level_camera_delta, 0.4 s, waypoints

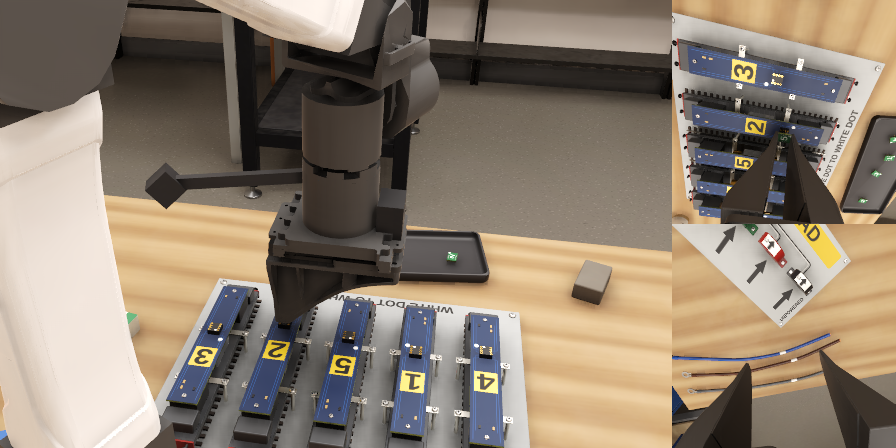R 502 318 483, -2 100 -2, -98 -2 18, 75. L -37 371 471, -1 100 0, 16 0 99, 14. Camera 436, 1 53 85, 100 -1 0

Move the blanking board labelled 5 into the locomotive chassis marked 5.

L500486500501500500490
